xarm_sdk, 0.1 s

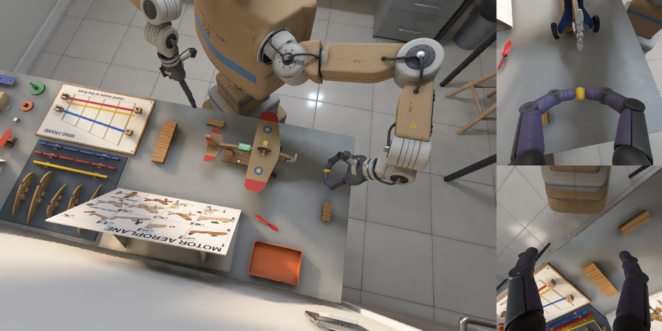R 282 27 102, 0 0 -100, 0 100 0, 126, tips 0 -74 146, 0 74 147. L 83 544 77, 32 -53 -79, -85 -53 0, 10, tips 0 15 129, 0 -12 130. Base. Camera 444 617 880, -21 -28 -94, -80 60 0
right.set_servo_cartesian([282.4, 27.0, 102.5, -179.8, -0.1, 180.0])
right.set_gripper_position(850)
right.move_thumb(0.0, -74.4, 146.1)
right.move_index(0.0, 73.6, 146.7)
left.set_servo_cartesian([83.2, 543.5, 77.4, 179.9, -38.2, -58.2])
left.set_gripper_position(70)
left.move_thumb(0.0, 15.1, 129.5)
left.move_index(0.0, -11.9, 130.1)
base.move(0.0, 0.0, 0.0)

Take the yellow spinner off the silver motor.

right.set_servo_cartesian([282.7, 27.4, 102.3, -179.9, -0.1, 180.0])
left.set_servo_cartesian([82.9, 550.6, 67.2, 180.3, -20.9, -58.9])
left.set_gripper_position(0)
left.move_thumb(0.0, 10.9, 127.4)
left.move_index(0.0, -4.4, 126.1)
base.move(0.1, 0.0, 0.0)
